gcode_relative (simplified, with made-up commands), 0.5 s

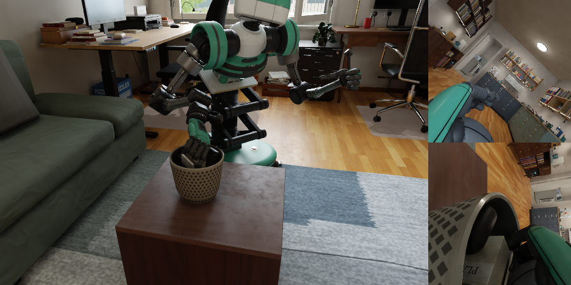R 524 -498 595, 1 -59 -80, 100 -1 2, 62, tips 15 -5 124, 15 99 125, 6 44 73, -10 41 64, -22 40 58. L 601 54 811, -9 -99 5, -96 8 -28, 96, tips 15 12 123, 21 -106 124, 4 -106 125, -13 -107 122, -28 -104 102. Camera 1265 -852 1071, -77 46 -45, 52 85 -1

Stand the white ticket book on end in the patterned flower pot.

T1 G91 G1 X-1.6 Y-1.2 Z43.2 A0.0 B0.0 C0.0 S61.2
T1 M100 (ring) 0.0 -1.0 0.5
T1 M100 (little) -0.3 -1.1 1.2
